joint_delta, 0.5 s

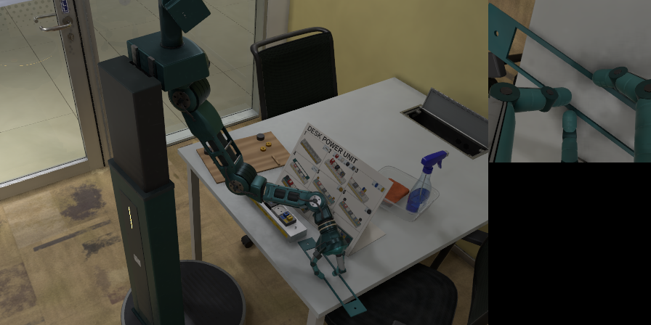R joints 61 26 69 -48 -54 -122, 257 -531 21, -9 -35 -93, 24 90 -36, 38, tips 0 -7 138, 33 19 151, -33 19 151. Torso joints 640. Base. Camera -669 -1160 1323, 51 60 -62, 78 -63 2

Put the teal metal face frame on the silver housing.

R499497533513480476485t500500500i455474467m545474467 B500500500
